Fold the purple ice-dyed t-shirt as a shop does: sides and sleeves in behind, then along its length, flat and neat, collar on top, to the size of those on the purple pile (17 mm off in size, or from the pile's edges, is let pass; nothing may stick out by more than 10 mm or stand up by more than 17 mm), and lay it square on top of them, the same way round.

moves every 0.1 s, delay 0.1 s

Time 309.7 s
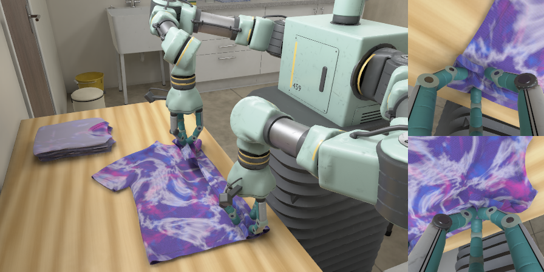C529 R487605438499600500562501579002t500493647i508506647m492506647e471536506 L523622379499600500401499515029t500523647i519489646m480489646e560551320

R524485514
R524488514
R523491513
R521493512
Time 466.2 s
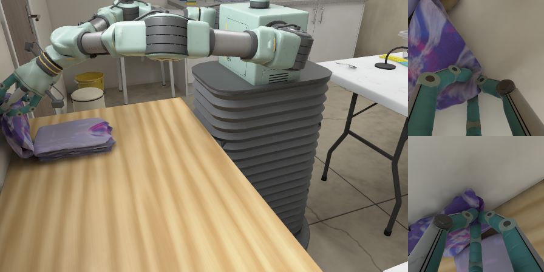C529 R362589474426561470538574555003t500495646i501509647m488506641e430544558 L372583436426560471529489405005t500501646i516495641m492489648e481537427

R506502503502500499500 L508502502501499499500
R506501503502499499500 L509501502501499499500
R507501503502499499500 L510500503501499499500
R508500503502499499500 L512499504502499498500
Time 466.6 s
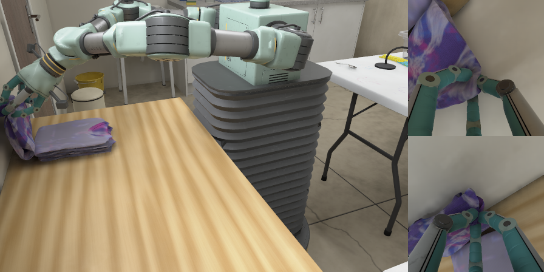C529 R364590475427562471539572557003t500495646i501509647m488506641e430543558 L374585437427562471530490405005t500501646i516495641m492489648e481537426

R509499503502499498500 L513499505503499498500
R510498503502499498500 L513498505503499498500
R510498504502499498500 L514498504502498498500
R511498504502499498500 L514497504502498498500
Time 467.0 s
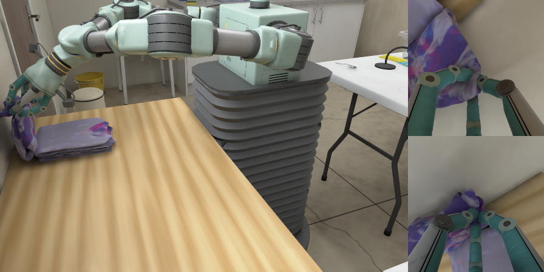C529 R366591476429564472539570559003t500495646i501509647m488506641e430542559 L378585439429564472531493405005t500501646i516495641m492489648e483535424

R511497505503499498500 L515498505502498498500e503495498
R512497505503498498500 L515498506503499498500e504494497
R512497505503498498500 L516498506502499498500
R512498505502499498500 L516498505502499498500
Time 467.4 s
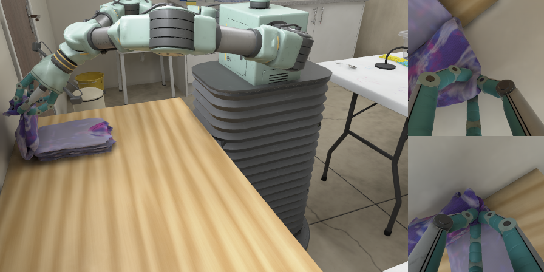C529 R370590477431567473540567562003t500495646i501509647m488506641e430540560 L382585440431566472533494406005t500501646i516495641m492489648e484533423

R512499504502499498500 L515500505502499498500
R512500504502499498500 L515501505503499498500
R512500504502499498500 L515501505503499498500
R512500504502499498500 L515501505502499498500
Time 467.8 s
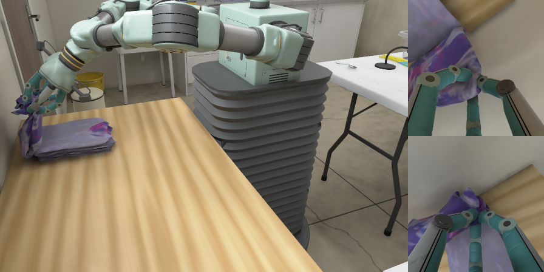C529 R374590478433569473541565564003t500495646i501509647m488506641e430539562 L387585442433569473534496406005t500501646i516495641m493489648e486531421

R512501504502498498500 L514502505502498498500i482506491
R511502504502498498500 L514503505
R511503504502499498500 L514504505502499498500
R511503503502499499500 L513504504502499498500
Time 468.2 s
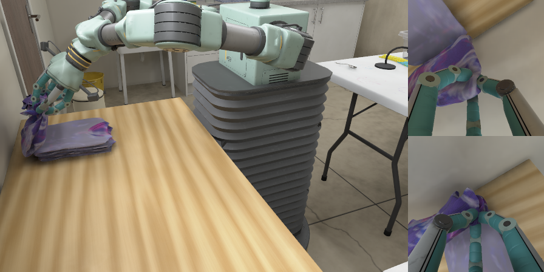C529 R378591480435571474541562567003t500495646i501509647m488506641e430538564 L392586444435571474535498406005t500501646i516495641m493489648e488530420

R511503503502499499500 L513505504502499498500
R511503503502499499500 L513505504502499499500m530525474
R510503504502499498500 L512506504502499499500
R510504503502499498500 L512506503502498498500
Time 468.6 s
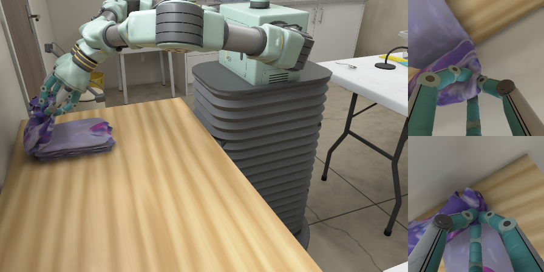C529 R381593481436573475541560569003t500495646i501509647m488506641e430537564 L396588445436573475536499407005t500501646i516495641m493489648e489530418

R509504503502498498500 L511505503
R508504503 L511505504502499498500
R508504503502499499500 L510505504502499499500
R508504503502499499500 L509505503502499499500
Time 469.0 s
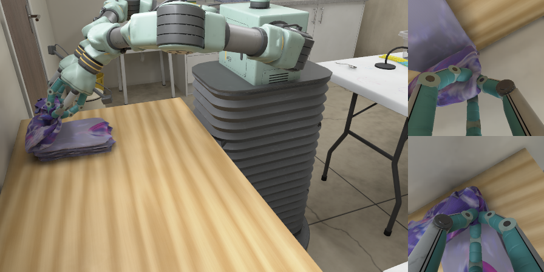C529 R384595482438575475541557571003t500495646i501509647m488506641e430537565 L400591446438575475538501407005t500501646i516495641m493489648e489530417

R508503502 L509505503501499499500
R507503502501499499500 L509504502501499499500
R507503502501499499500 L508504503501499499500
R506503503 L507503502501499499500
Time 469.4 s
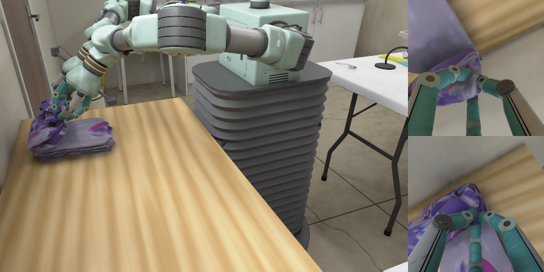C529 R386597482439576476541556572003t500495646i501509647m488506641e430537565 L403593447440576476539502408005t500501646i516495641m493489648e490531416

R505501502501500499500 L505502502
hold
hold
hold
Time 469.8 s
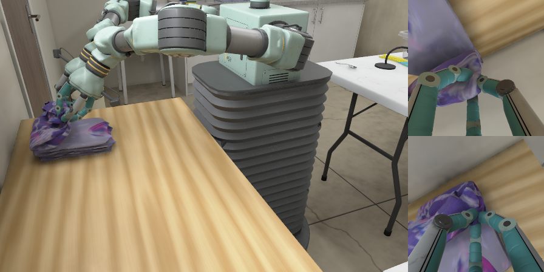C529 R388598483440577477541554573003t500495646i501509647m488506641e430537565 L404594448440577476540502408005t500501646i516495641m493489648e490531416

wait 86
R502500501 L503501501
R503502501 L504503501500500499500e499501501
R505503502500500499500 L505505502e499502501
R505504502 L506505502e499501501
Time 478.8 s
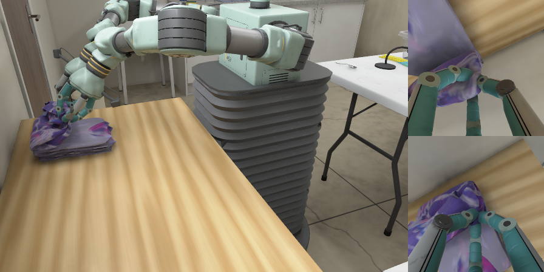C529 R388598483441577477542554573003t500495646i501509647m488506641e430537565 L405595448441577476540502408005t500501646i516495641m493489648e490532416

R506504502500499499500 L506506502501501499500
R506505502501499499500 L507506502
R506505502 L507507502501500498500
R506505502501500499500 L507507502
